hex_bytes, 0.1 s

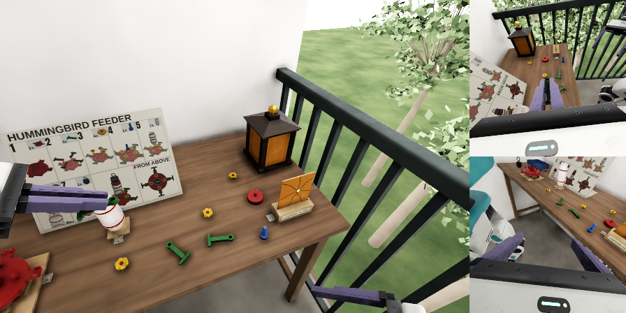R 145 490 91, -76 57 32, 38 0 92, 128. L -274 349 276, 74 55 38, 46 0 -89, 11. Base. Head 13 40. Camera 1346, 0 64 77, 100 0 0

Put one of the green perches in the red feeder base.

8008008008008008000008007FE805800800800FFF6C87FA887800800
